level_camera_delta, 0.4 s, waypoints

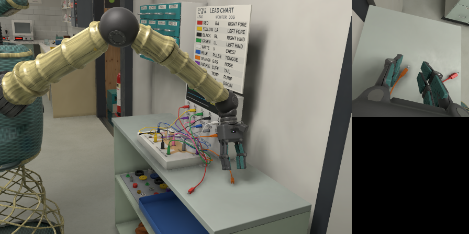R 231 490 1059, 13 90 -41, -95 0 -31, 48. Base. Camera 1328, 1 29 96, 100 -4 0

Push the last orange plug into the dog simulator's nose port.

R507522505501501499503 B500500500
